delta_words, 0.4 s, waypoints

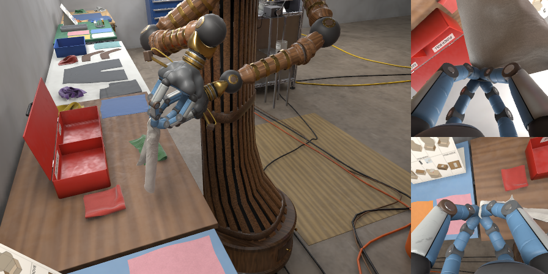R -143 387 742, -54 79 -30, 41 55 73, 3, tips 0 -12 175, 12 0 174, 1 11 174, -10 0 173. L -173 466 928, -89 30 -35, 41 19 -89, 3, tips 0 12 175, 12 1 174, -1 -11 174, -12 -1 175. Base. Camera 1599, -2 51 86, 100 3 0

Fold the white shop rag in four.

R right 29 down 21 tipaway 6 ccw 9 tipleft 3 close 3t500506496i489500493m499490494r509501495 L right 17 up 1 away 12 tipaway 8 ccw 4 tipleft 3 close 3t500493496i489499493m501512493r512500492 B500500500
